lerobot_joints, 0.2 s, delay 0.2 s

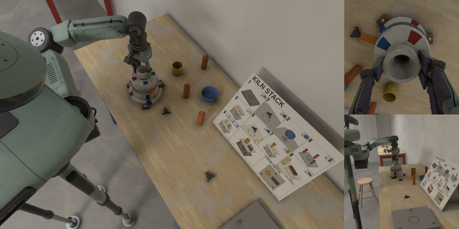R joints -70 105 67 120 -115 -101 -57, 599 40 982, 0 -1 -100, -2 100 -1, 57. Torso joints 619. Base. Camera 121 -485 1788, 41 30 -86, 62 -79 1
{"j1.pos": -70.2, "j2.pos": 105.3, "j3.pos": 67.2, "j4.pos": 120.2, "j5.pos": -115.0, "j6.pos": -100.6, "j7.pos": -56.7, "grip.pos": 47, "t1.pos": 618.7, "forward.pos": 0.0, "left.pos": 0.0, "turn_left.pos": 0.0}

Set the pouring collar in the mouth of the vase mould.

{"j1.pos": -70.4, "j2.pos": 104.3, "j3.pos": 68.4, "j4.pos": 121.2, "j5.pos": -113.7, "j6.pos": -99.8, "j7.pos": -56.9, "grip.pos": 40, "t1.pos": 618.7, "forward.pos": 0.0, "left.pos": 0.0, "turn_left.pos": 0.0}
